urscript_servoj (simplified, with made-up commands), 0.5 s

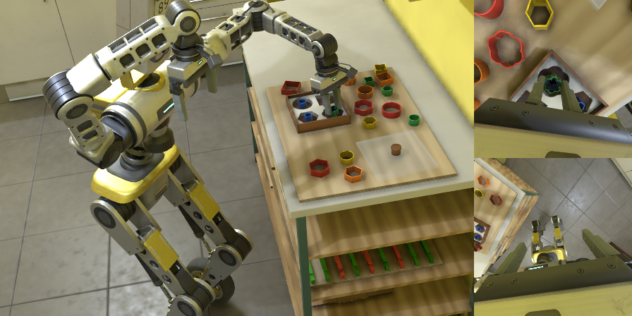R joints 160 28 -115 87 -31 107 -126, 315 -131 417, 0 0 -100, 0 -100 0, 110. L joints 115 89 -117 110 -91 80 1, 377 428 53, 13 -4 -99, -33 -94 0, 32. Torso joints 336. Base. Camera 1130 -1105 1247, -47 63 -62, 85 52 -11
right: servoj([2.8000, 0.4833, -2.0108, 1.5146, -0.5375, 1.8741, -2.1933])
right: rq_move(0)
left: servoj([2.0085, 1.5579, -2.0439, 1.9169, -1.5826, 1.3966, 0.0232])
left: rq_move(182)
set_torso([0.336])
set_base([0.000, 0.000, 0.0000])

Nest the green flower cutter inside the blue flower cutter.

left: servoj([1.9992, 1.5575, -2.0490, 1.9174, -1.5884, 1.3823, 0.0245])
left: rq_move(147)
